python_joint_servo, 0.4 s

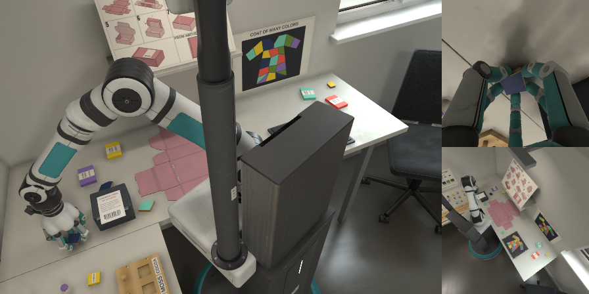R joints -53 38 98 0 44 164, 395 446 825, 0 0 -100, -35 -94 0, 35, tips 0 -24 147, 25 -7 147, 15 20 147, -16 22 146, -27 -8 147. Torso joints 619. Base. Camera -348 437 1688, 56 -48 -68, -69 -72 -6
arm.servo_j([-0.926, 0.656, 1.716, 0.001, 0.768, 2.859])
arm.gripper.move(0.035)
arm.move_thumb(0.000, -0.024, 0.147)
arm.move_index(0.025, -0.007, 0.147)
arm.move_middle(0.015, 0.020, 0.147)
arm.move_ring(-0.016, 0.022, 0.146)
arm.move_little(-0.027, -0.008, 0.147)
torso.move(0.619)
base.move(0.000, 0.000, 0.000)

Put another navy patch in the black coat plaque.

arm.servo_j([-0.925, 0.618, 1.712, 0.001, 0.809, 2.858])
arm.gripper.move(0.020)
arm.move_thumb(0.000, -0.021, 0.145)
arm.move_index(0.021, -0.007, 0.145)
arm.move_middle(0.011, 0.016, 0.145)
arm.move_ring(-0.014, 0.018, 0.144)
arm.move_little(-0.021, -0.006, 0.145)
